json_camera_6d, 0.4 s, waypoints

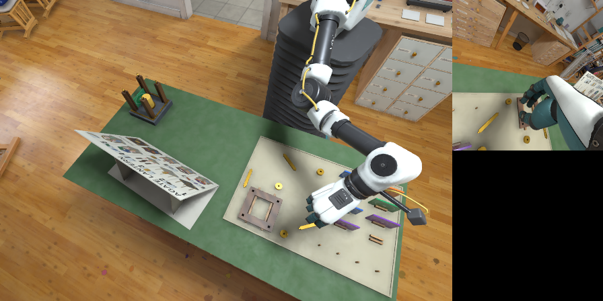R 253 174 593, 4 41 91, -85 49 -19, 13, tips 15 33 124, 24 60 126, 6 61 126, -10 40 66, -22 39 60. Base. Camera 823, -4 -47 -88
{"arm": {"position": [0.253, 0.174, 0.593], "rotation": [0.525, 0.766, -0.370, -0.850, 0.490, -0.191], "gripper": 0.013, "thumb": [0.015, 0.033, 0.124], "index": [0.024, 0.060, 0.126], "middle": [0.006, 0.061, 0.126], "ring": [-0.010, 0.040, 0.066], "little": [-0.022, 0.039, 0.060]}, "base": [0.000, 0.000, 0.000]}

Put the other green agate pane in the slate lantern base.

{"arm": {"position": [0.385, 0.159, 0.623], "rotation": [0.723, 0.610, -0.324, -0.690, 0.658, -0.301], "gripper": 0.013, "thumb": [0.015, 0.032, 0.124], "index": [0.024, 0.061, 0.126], "middle": [0.007, 0.062, 0.126], "ring": [-0.010, 0.040, 0.066], "little": [-0.022, 0.039, 0.060]}, "base": [0.000, 0.000, 0.000]}
